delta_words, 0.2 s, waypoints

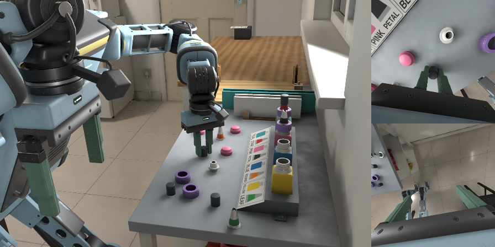R -155 245 398, 0 100 0, -23 0 -97, 110. L 25 495 917, 0 100 -1, -93 0 -37, 21. Base. Camera 515, -2 41 91, 100 5 0

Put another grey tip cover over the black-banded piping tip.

R right 0 L right 14 up 26 near 3 ccw 6 close 8
